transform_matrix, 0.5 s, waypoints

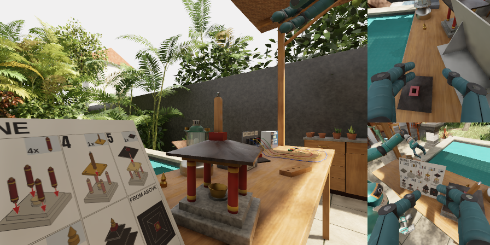R 382 -263 1281, 36 77 -53, 91 -42 0, 31, tips 0 -24 146, 12 23 147, -12 24 146. L 562 264 1086, 41 -64 -65, -89 -45 -12, 54, tips 0 36 145, 12 -35 146, -12 -35 146. Base. Head -18 0. Camera 194 -28 1109, 95 -31 0, -31 -95 0
right matrix: 0.221 0.907 0.359 0.382 0.485 -0.421 0.766 -0.263 0.846 0.004 -0.533 1.281; gripper: 0.031; thumb: 0.000 -0.024 0.146; index: 0.012 0.023 0.147; middle: -0.012 0.024 0.146
left matrix: 0.219 -0.886 0.409 0.562 -0.628 -0.449 -0.636 0.264 0.747 -0.117 -0.654 1.086; gripper: 0.054; thumb: 0.000 0.036 0.145; index: 0.012 -0.035 0.146; middle: -0.012 -0.035 0.146
base: 0.000 0.000 0.000
head: -0.314 0.000

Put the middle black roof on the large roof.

right matrix: 0.222 0.907 0.358 0.382 0.485 -0.421 0.766 -0.263 0.846 0.004 -0.533 1.281; index: 0.012 0.024 0.147; middle: -0.012 0.025 0.146
left matrix: 0.211 -0.898 0.386 0.596 -0.640 -0.425 -0.640 0.339 0.739 -0.112 -0.665 0.992; gripper: 0.055; index: 0.012 -0.036 0.146; middle: -0.012 -0.036 0.146
